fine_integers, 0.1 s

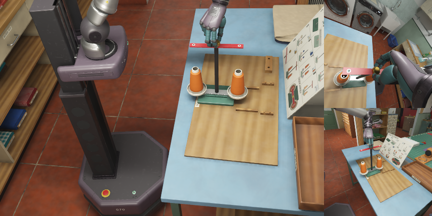R 531 -95 297, 1 -1 -100, -57 -82 0, 21, tips 15 28 124, 24 64 125, 6 64 125, -10 43 56, -22 42 50. Base. Camera 465 -1248 1186, -10 68 -73, 99 3 -11
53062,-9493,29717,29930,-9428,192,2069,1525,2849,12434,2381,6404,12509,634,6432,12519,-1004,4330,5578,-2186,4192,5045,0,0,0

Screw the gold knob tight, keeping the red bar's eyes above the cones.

52975,-9422,29799,28238,-13661,35,602,1693,4189,12086,2261,5762,12325,555,5746,12208,-1035,4270,5605,-2148,4193,5042,4,-2,0
